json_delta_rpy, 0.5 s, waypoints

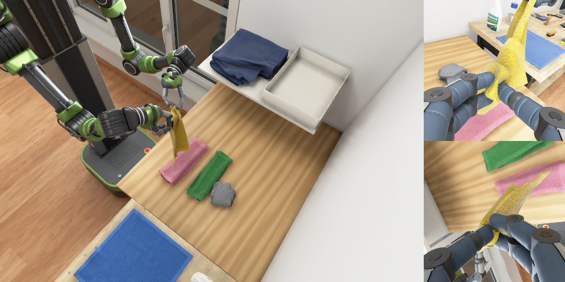R 617 -12 403, 11 48 -87, -19 -85 -50, 0, tips 0 -6 145, 12 3 147, -12 3 146. L 537 111 332, 71 -60 -38, -62 -78 7, 0, tips 0 9 146, 12 -8 147, -12 -7 147. Base. Camera 1077 -370 1241, -30 43 -85, 77 64 5

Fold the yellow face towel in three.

{"right": {"position": {"x": 14.8, "y": -7.6, "z": 16.9}, "rotation": {"roll": -10.9, "pitch": -9.0, "yaw": 16.3}, "thumb": {"thumb_x": 0.0, "thumb_y": 29.8, "thumb_z": -20.2}, "index": {"index_x": 0.0, "index_y": -25.8, "index_z": -15.3}, "middle": {"middle_x": 0.0, "middle_y": -22.4, "middle_z": -12.6}}, "left": {"position": {"x": 13.0, "y": -27.2, "z": -10.8}, "rotation": {"roll": 0.0, "pitch": -4.8, "yaw": -4.4}, "thumb": {"thumb_x": 0.0, "thumb_y": -16.1, "thumb_z": -7.1}, "index": {"index_x": 0.0, "index_y": 12.7, "index_z": -5.5}, "middle": {"middle_x": 0.0, "middle_y": 13.2, "middle_z": -6.0}}, "base": {"forward": -0.1, "left": 0.1, "turn_left": 0.0}}
